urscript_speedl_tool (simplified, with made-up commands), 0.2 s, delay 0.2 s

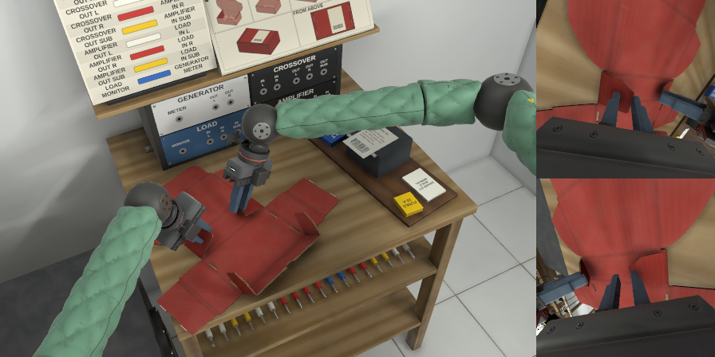R -125 930 798, -32 88 -34, 61 47 64, 20. L -203 924 716, 32 88 34, 61 -47 64, 22. Base. Camera 968, -4 73 69, 100 6 0

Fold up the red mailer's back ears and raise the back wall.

right: speedl(in_tool([0.003, -0.017, -0.043, 0.01, -0.33, 0.00]), a=5)
right: rq_move(175)
left: speedl(in_tool([0.007, 0.012, -0.045, 0.02, -0.33, -0.01]), a=5)
left: rq_move(193)
set_base([0.000, 0.000, 0.00])
